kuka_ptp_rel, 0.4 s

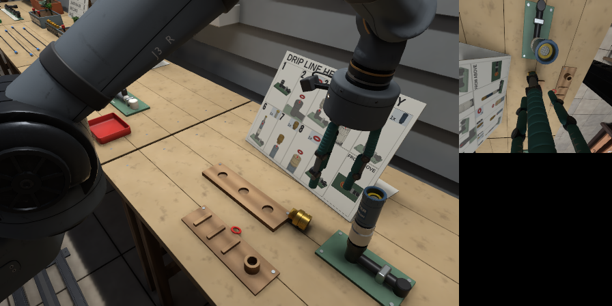R joints 63 -34 48 76 -13 70 3, 522 -324 173, 0 12 -99, -82 -57 -6, 61. Torso joints 824. Base. Camera 45 -420 557, 67 46 -59, 55 -83 -2

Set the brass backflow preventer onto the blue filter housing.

PTP_REL {A1 2.19, A2 -4.84, A3 10.59, A4 1.04, A5 7.01, A6 -13.55, A7 11.53}
GRIP(63.7)
